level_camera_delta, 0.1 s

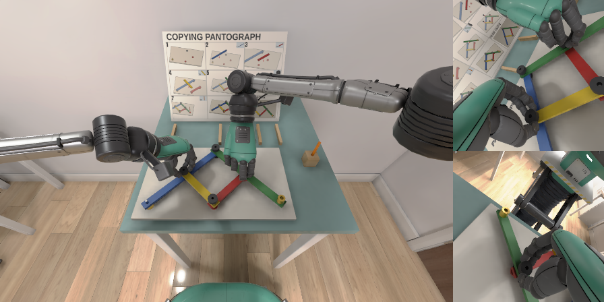R 51 417 288, 1 100 1, -4 1 -100, 17, tips 15 31 124, 24 62 125, 6 63 125, -10 40 62, -21 40 56. L -119 418 284, -1 100 -1, -61 -2 -79, 16, tips 15 -32 124, 24 -63 125, 6 -62 124, -10 -40 61, -21 -40 55. Base. Head 0 40. Camera 475, 0 76 64, 100 0 0

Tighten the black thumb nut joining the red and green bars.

R500501499500556501485t503516495i498492497m499492497r500500498l500500498 L499500500500536499486t501488496i499509497m500504498r500500498l500500498 B500500500
